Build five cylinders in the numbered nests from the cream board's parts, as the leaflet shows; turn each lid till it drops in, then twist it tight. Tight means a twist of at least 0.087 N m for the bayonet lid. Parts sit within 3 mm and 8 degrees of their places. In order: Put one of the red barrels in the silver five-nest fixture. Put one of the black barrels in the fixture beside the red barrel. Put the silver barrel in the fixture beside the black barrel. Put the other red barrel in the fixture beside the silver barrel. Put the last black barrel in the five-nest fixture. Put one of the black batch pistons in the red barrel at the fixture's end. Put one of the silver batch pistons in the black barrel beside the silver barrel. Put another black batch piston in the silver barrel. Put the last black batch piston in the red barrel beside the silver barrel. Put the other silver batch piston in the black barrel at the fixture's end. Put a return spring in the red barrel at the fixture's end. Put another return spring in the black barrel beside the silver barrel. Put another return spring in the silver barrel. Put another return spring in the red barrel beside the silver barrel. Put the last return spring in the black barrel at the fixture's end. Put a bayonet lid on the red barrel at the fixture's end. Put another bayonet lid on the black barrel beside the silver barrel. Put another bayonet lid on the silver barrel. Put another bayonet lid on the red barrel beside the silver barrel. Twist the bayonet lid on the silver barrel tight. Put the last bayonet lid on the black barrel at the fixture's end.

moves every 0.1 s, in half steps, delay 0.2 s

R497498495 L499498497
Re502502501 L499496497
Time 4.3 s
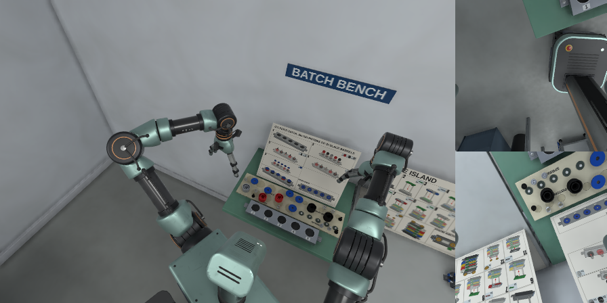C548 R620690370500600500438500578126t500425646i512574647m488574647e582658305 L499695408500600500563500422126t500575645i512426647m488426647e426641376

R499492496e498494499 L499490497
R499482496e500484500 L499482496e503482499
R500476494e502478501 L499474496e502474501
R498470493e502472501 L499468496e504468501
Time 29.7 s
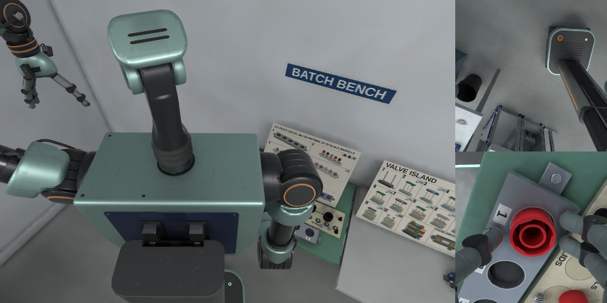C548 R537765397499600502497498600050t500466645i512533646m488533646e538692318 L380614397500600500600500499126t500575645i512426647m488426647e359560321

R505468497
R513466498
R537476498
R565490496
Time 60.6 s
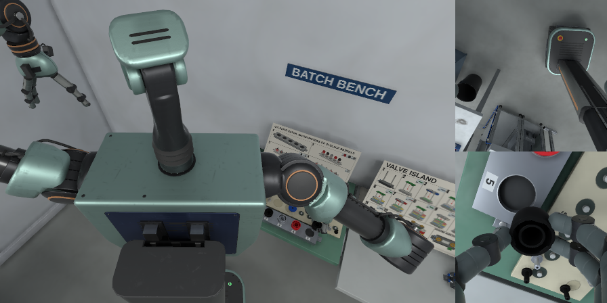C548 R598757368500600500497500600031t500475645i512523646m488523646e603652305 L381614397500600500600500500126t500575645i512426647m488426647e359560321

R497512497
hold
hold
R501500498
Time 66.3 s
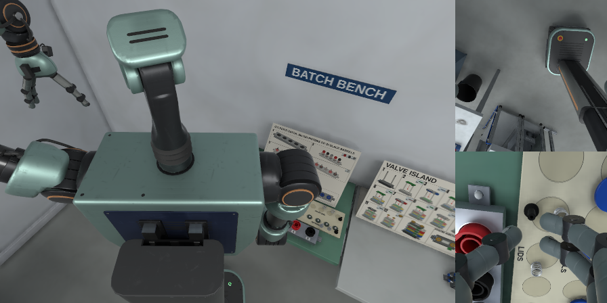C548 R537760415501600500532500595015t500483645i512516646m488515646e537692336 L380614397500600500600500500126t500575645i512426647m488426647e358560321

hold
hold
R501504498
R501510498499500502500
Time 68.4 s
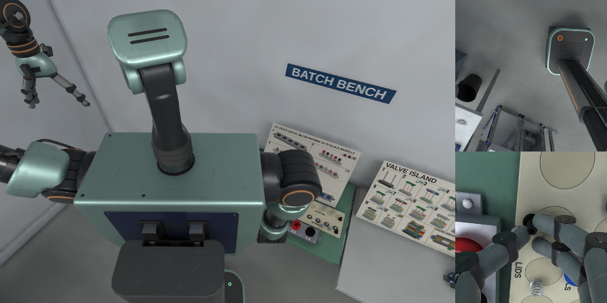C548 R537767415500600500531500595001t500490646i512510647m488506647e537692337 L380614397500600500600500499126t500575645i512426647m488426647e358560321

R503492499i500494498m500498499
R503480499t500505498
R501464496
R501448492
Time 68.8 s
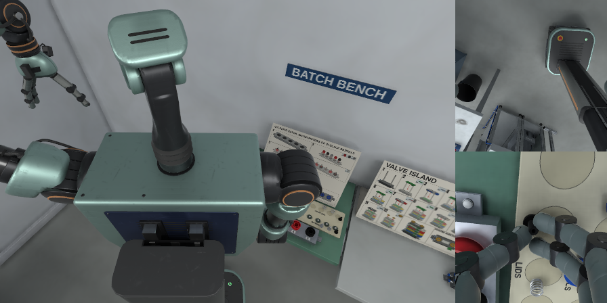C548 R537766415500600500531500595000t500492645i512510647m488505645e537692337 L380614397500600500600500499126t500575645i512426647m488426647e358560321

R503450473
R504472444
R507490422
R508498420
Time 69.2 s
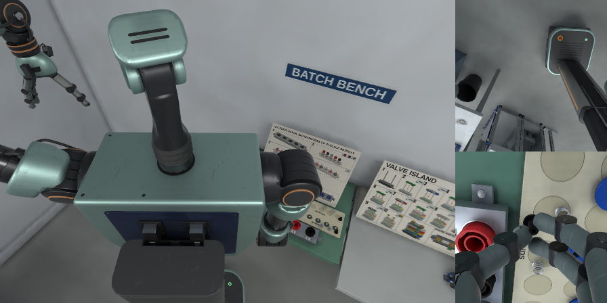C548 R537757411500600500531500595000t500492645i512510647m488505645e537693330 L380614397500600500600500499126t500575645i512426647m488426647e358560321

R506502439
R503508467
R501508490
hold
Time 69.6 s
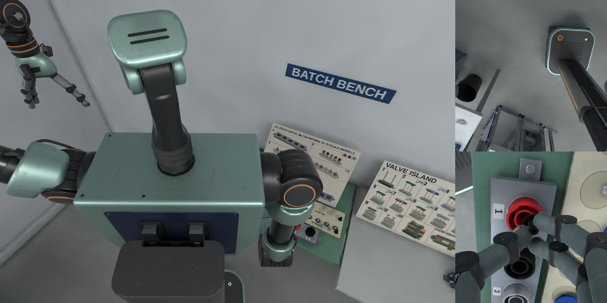C548 R538757397500600501532500595000t500492645i512510647m488504645e538692318 L380614396500600500600500499126t500575645i512426647m488426647e358560321

R502500501
hold
hold
hold
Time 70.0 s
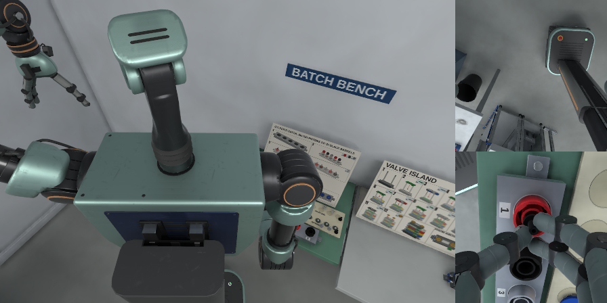C548 R538758397500600500532500595000t500492645i512510647m488504645e538692318 L380614397500600500600500499126t500575645i512426647m488426647e359560321

hold
R503500499
hold
Rt500504499i500493497
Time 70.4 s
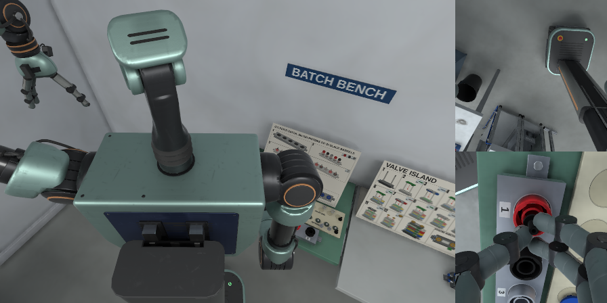C548 R538758397500600500532500595000t500492645i512510647m488504645e538692318 L380614397500600500600500499126t500575645i512426647m488426647e358560321

hold
hold
R503504497494500498500
R503508499489500496500
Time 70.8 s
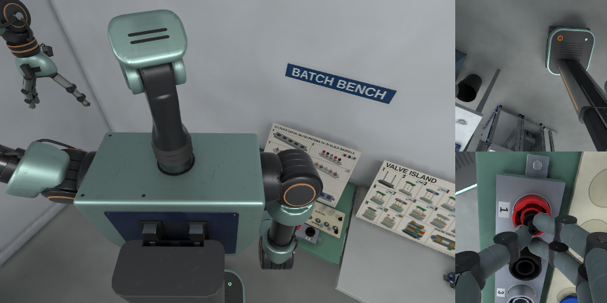C548 R538758397500600500532500595000t500492646i512510647m488504645e538692318 L380614397500600500600500499126t500575645i512426647m488426647e358560321

R500508500486500497500
R499506502486500497500
R499504504
R498502506
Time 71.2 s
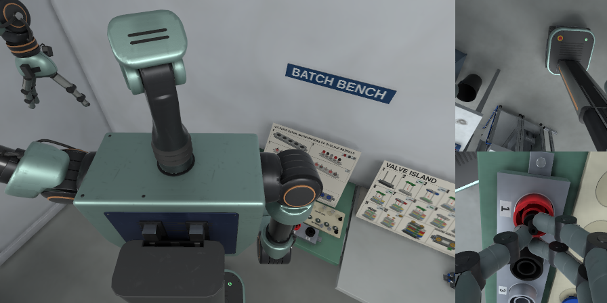C548 R538760397502600491532508595000t500492646i512510647m488504645e537693324 L380614397500600500600500500126t500575645i512426647m488426647e358560321

R501502498506500502500
R504504495512500502500
R506504489518500504500
R503502491521500505500
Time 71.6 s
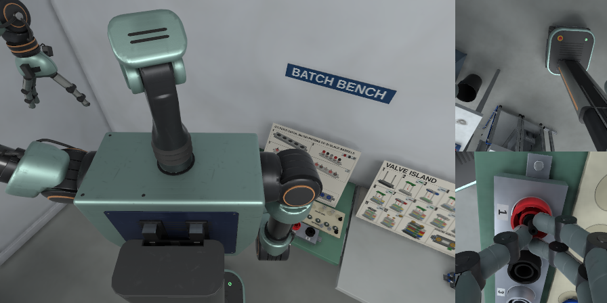C548 R538761398502600492532507595000t500492646i512510647m488504645e537693324 L380614397500600500600500499126t500575645i512426647m488426647e358560321

R503502492515500505500
hold
hold
hold
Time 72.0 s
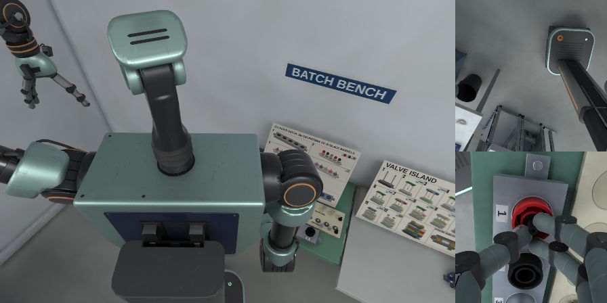C548 R539761397499600504532497595000t500492646i512510647m488504645e539692316 L380614397500600500600500499126t500575645i512426647m488426647e359560321

hold
Rt500503498i500495498
Rt500501500i500498500
Rt500499500i500501500m500501500
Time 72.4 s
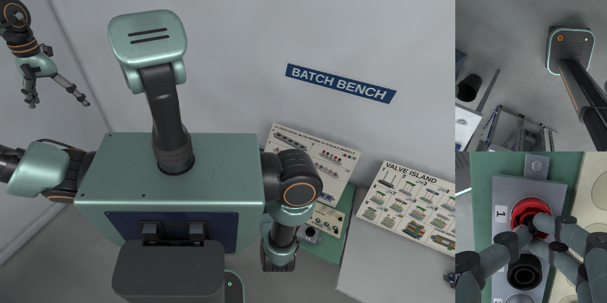C548 R538762397499600504531497595000t500492646i512510647m488504645e539692316 L380614397500600500600500499126t500575645i512426647m488426647e359560321

R501498498t500498500i500502500m500503500
Rt500497500i500503499m500504500
Rt500496500i500504499m500505500
Rt500493500i500505500m500507501
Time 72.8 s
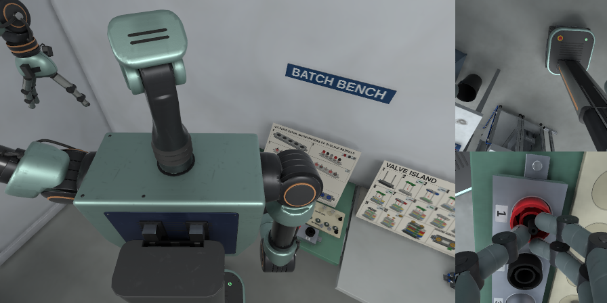C548 R538761397499600504531497595003t500490646i512512647m488507645e539692316 L380614397500600500600500499126t500575645i512426647m488426647e359560321

Rt500492500m500507501
Rt500492500i500504500
Rt500494500i500502500
Rt500496500i500499500
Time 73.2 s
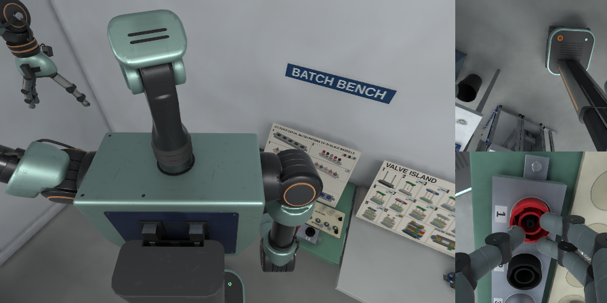C548 R538761397499600504531497595015t500484645i512517647m488514646e539692316 L380614397500600500600500499126t500575645i512426647m488426647e358560321

R503490499t500500501
R508482496t500502500
R524484491500494500500t500503500
R545490486500490500500
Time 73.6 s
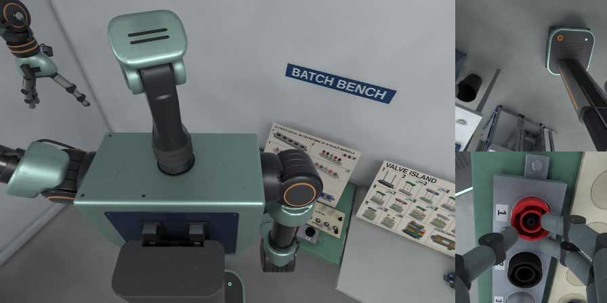C548 R539760397499600504532497595018t500481646i512516647m488515646e540692316 L380614397500600500600500499126t500575645i512426647m488426647e358560321

R577494477500482500500
R604498472501476498500
R619500466499472497500
R622500465498472499500
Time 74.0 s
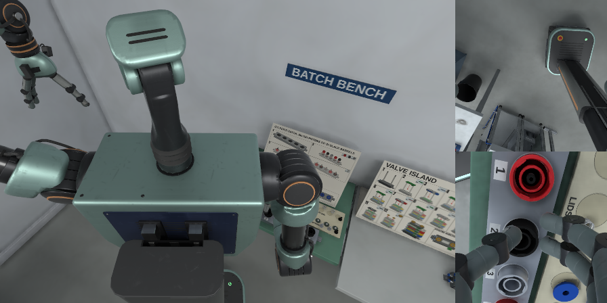C548 R554758393499600503519497598015t500483645i512516647m488515646e557688312 L380614397500600500600500499126t500575645i512426647m488426647e358560321

R623498466498472499500
R621498467498472499500
R620498464498472499500
R620498464498472499500
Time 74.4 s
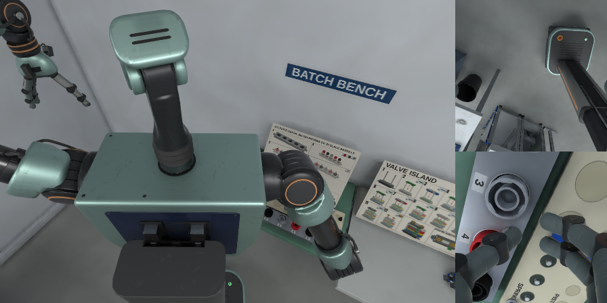C548 R576759386500600502501498600015t500483645i512516647m488515646e579679310 L381614397500600500600500499126t500575645i512426647m488426647e358560321

R620498464498472499500
R612500468500474500500
R593502474501478498500
R563506483501486498500
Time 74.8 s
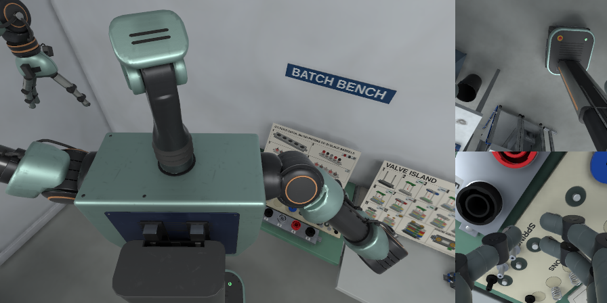C548 R605759378499600500478500598015t500483645i512516647m488515646e601658311 L381614397500600500600500499126t500575645i512426647m488426647e358560321

R531510489498492499500
R510512495
hold
hold
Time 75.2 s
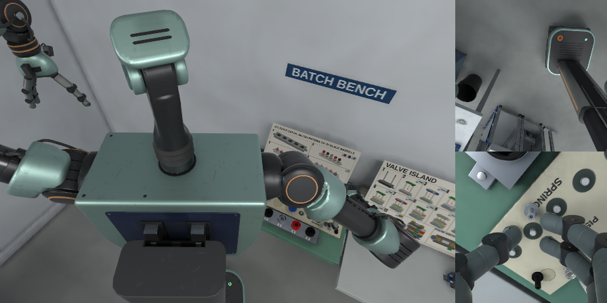C548 R614761376500600500471500596015t500483645i512516647m488515646e602657312 L381614397500600500600500499126t500575645i512426647m488426647e358560321

hold
hold
hold
hold
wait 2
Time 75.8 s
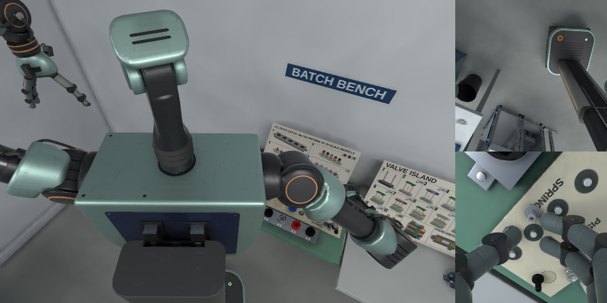C548 R613761376500600500471500596015t500483645i512516647m488515646e602657312 L381614397500600500600500499126t500575645i512426647m488426647e358560321

R498504499
R496510499
R496520499
R498526499
R500522500
R501514498
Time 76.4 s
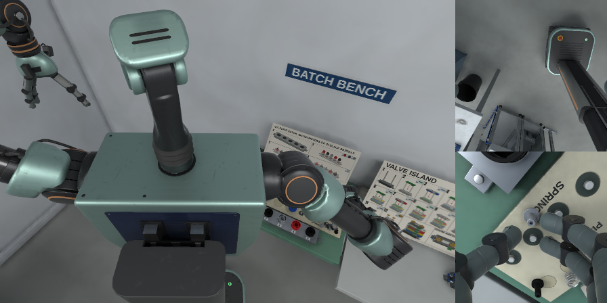C548 R613765376500600499471500596015t500483645i512516647m488515646e599662312 L381614397500600500600500499126t500575645i512426647m488426647e359560321

hold
hold
hold
Rt500505500i500495500m500496500
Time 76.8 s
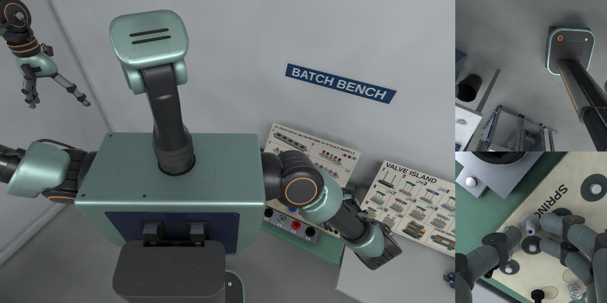C548 R613767376500600500471500596015t500483645i512516647m488515646e597664313 L381614397500600500600500499126t500575645i512426647m488426647e358560321

hold
Rt500505500i500495500m500496500
Rt500505500i500495500m500496500
Rt500505500i500495500m500496500
Rt500502500i500494500m500496500
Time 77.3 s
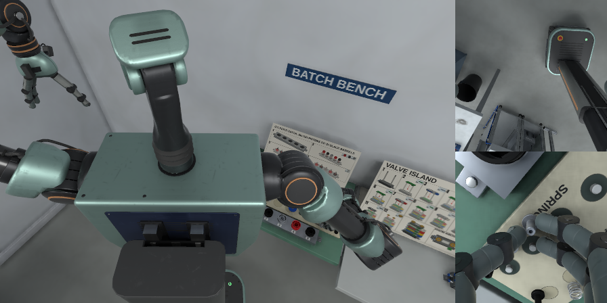C548 R613767376500600500471500596006t500488645i512511647m488511646e597664313 L381614397500600500600500499126t500575645i512426647m488426647e358560321

Rt500499499i500500499m500496500
Rt500502499i500497499m500501500
Rt500506498i500495498m500499499
Rt500508498i500494498m500498499
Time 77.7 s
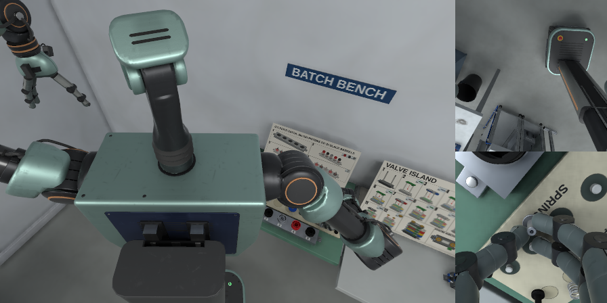C548 R613767376500600500471500596002t500489646i512509647m488507646e597664313 L381614397500600500600500499126t500575645i512426647m488426647e358560321

R500494500t500506498
R500486500i500493497
R499470497
R499450497502500501500
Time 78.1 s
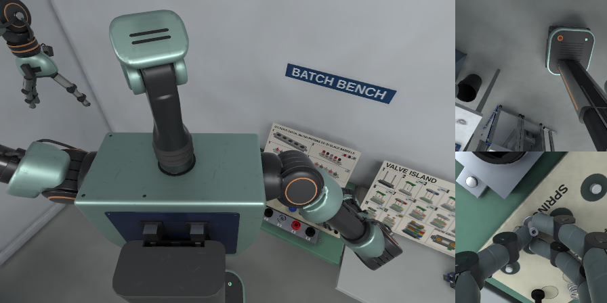C548 R613767376500600500471500596000t500492645i512509647m488505645e598663313 L381614397500600500600500499126t500575645i512426647m488426647e358560321

R487450502
R466464506
R439482511
R411494519
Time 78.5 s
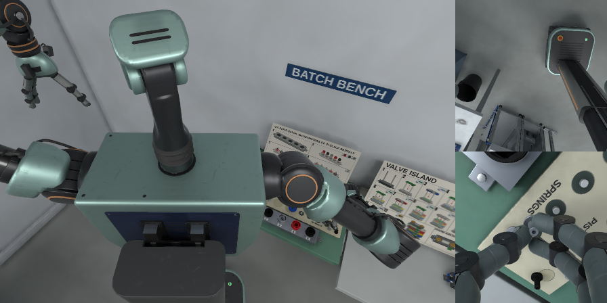C548 R612759376500600500471500596000t500492645i512509647m488505645e604655312 L381614397500600500600500499126t500575645i512426647m488426647e358560321

R392498525
R384498526
R382498526
R384498524
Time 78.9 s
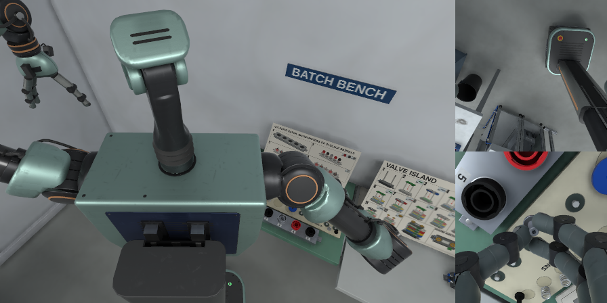C548 R595757380500600500471500596000t500492645i512509647m488505645e598662309 L381614397500600500600500499126t500575645i512426647m488426647e359560321

R386498525
R386500525
R402500522
R425500515
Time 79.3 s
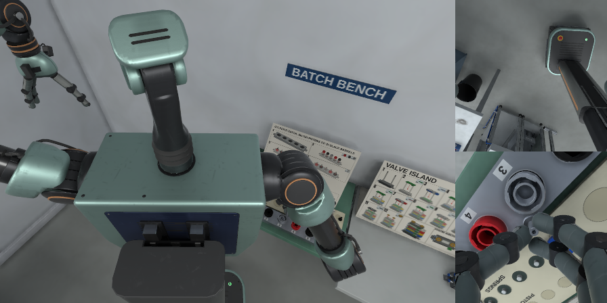C548 R567757387500600500471500596000t500492645i512509647m488505645e570683309 L381614397500600500600500499126t500575645i512426647m488426647e359560321

R455502508
R483506501
R498508499
hold
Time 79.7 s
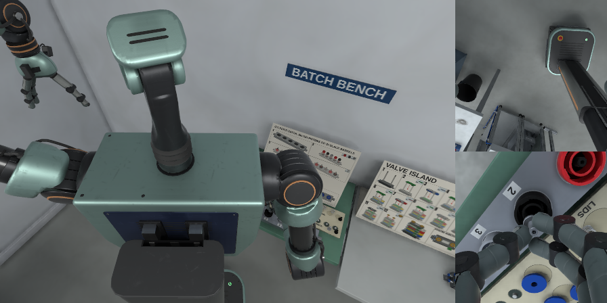C548 R552757390500600500471500596000t500492645i512509647m488505645e556689311 L380614397500600500600500499126t500575645i512426647m488426647e359560321

hold
hold
hold
R499504496498500493500
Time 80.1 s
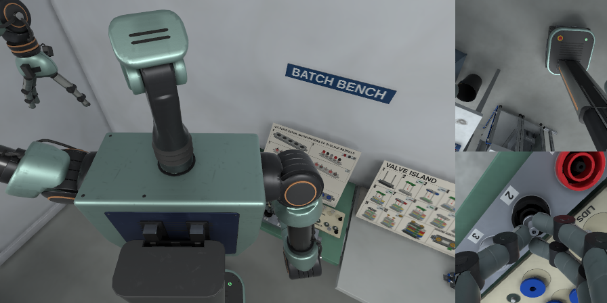C548 R553758390500600500471500596000t500492645i512509647m488505645e556689311 L381614397500600500600500499126t500575645i512426647m488426647e359560321

R499508496494500487500
R498508499492500487500
R497508501493500489500
R495504503496500494500
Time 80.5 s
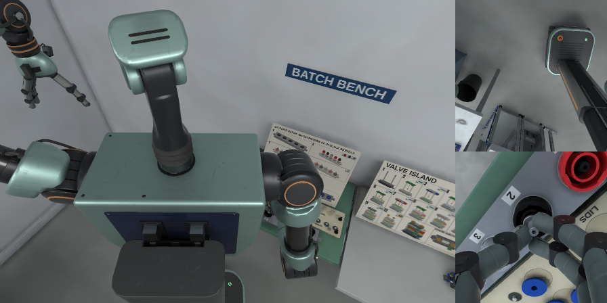C548 R553759390505600497472504596000t500492645i512509647m488505645e551690313 L381614397500600500600500499126t500575645i512426647m488426647e358560321

R495502503
R500502500503500503500
R504504495508500509500
R509504492512500515500
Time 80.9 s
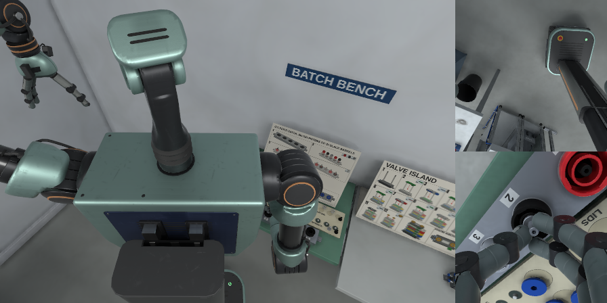C548 R552760391509599495472508596000t500492645i512509647m488505645e548691315 L380614397500600500600500499126t500575645i512426647m488426647e359560321

R509502492513500519500
R506500494510500514500
R503500497
hold
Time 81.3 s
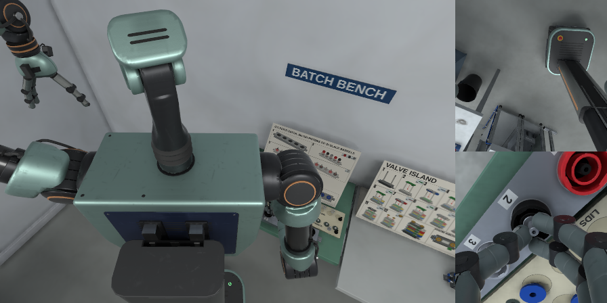C548 R553761390498600502471497596000t500492645i512509647m488505645e557688310 L381614397500600500600500499126t500575645i512426647m488426647e358560321

hold
Rt500503499i500494498
Rt500501500i500498499
Rt500499500i500501500m500501500
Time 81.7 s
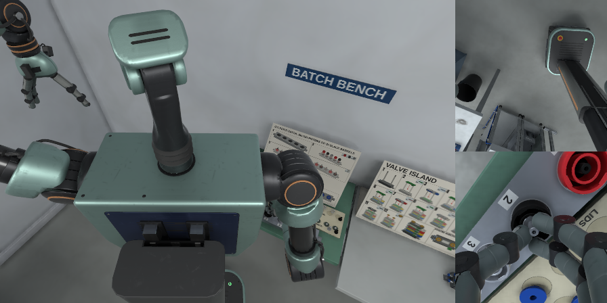C548 R553761390497600504472496596000t500492645i512509647m488505645e557688310 L380614397500600500600500499126t500575645i512426647m488426647e358560321

Rt500498500i500502500m500503500
Rt500497500i500503500m500504500
Rt500496499i500504499m500505500
Rt500494500i500505500m500507501
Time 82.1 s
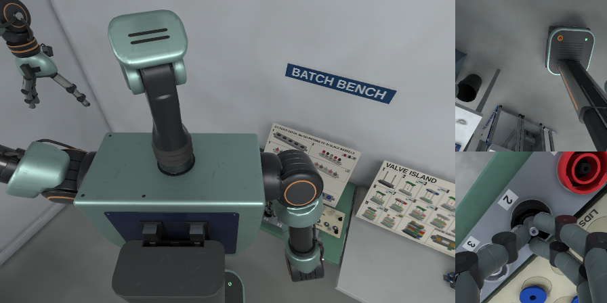C548 R553761390497600503472496596002t500490646i512511648m488506645e557688310 L381614397500600500600500499126t500575645i512426647m488426647e358560321

Ri500503499m500506501
Rm500505501
Rt500496501
R501498496
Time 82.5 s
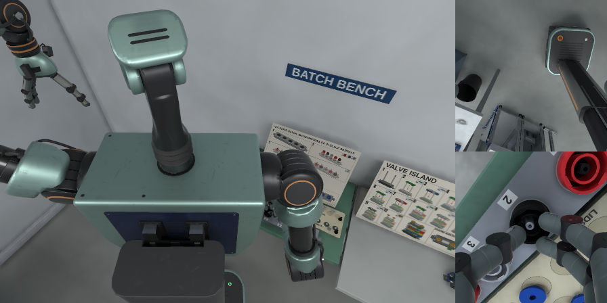C548 R553761390497600504472496596011t500486645i512515647m488513646e557688310 L380614397500600500600500499126t500575645i512426647m488426647e358560321

R503490497t500495501
R507484498
R528484497t500499500
R556490496t500501499
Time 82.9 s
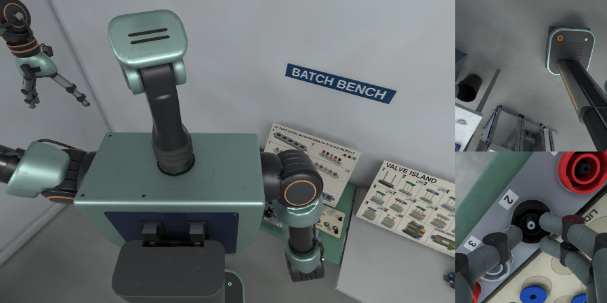C548 R553760390497600503471496596016t500482646i512515646m488515646e558688309 L380614397500600500600500499126t500575645i512426647m488426647e358560321

R590496495498500499500
R619498492t500501500
R630498491
R632498490498500499500
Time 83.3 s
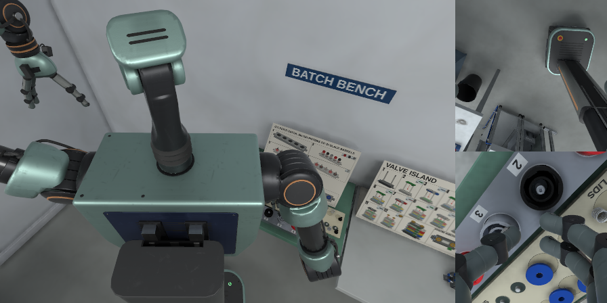C548 R567758389498600503471497596016t500483645i512515646m488515646e577680310 L380614397500600500600500499126t500575645i512426647m488426647e358560321

R635498488t500501500
R632498490501500498500
R632498492501500498500
R632498490499500497500
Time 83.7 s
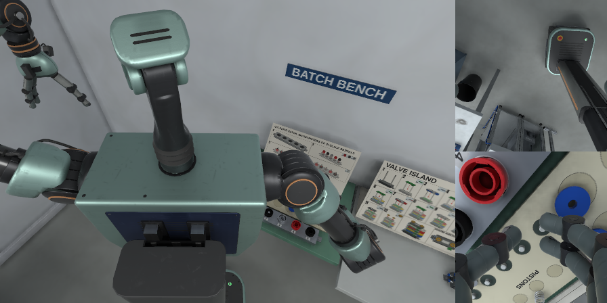C548 R595758387498600501471498596015t500483645i512515646m488515646e596666314 L381614397500600500600500499126t500575645i512426647m488426647e358560321

R630498491
R626498490499500497500
R602502492
R572506493
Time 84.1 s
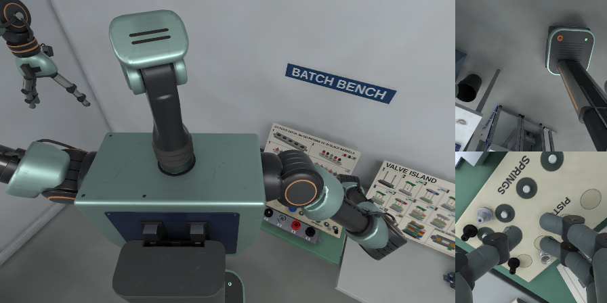C548 R620758385499600501471499596015t500484645i512515646m488515646e601660319 L381614397500600500600500500126t500575645i512426647m488426647e358560321

R540510494
R513512498
hold
R499500497
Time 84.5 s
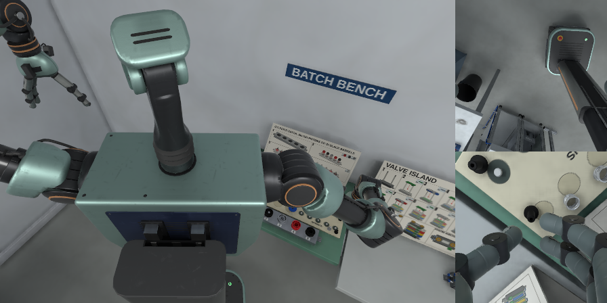C548 R637760384499600500472499596015t500484645i512515646m488515646e602661326 L381614397500600500600500499126t500575645i512426647m488426647e358560321

hold
hold
R498504499
R498510499
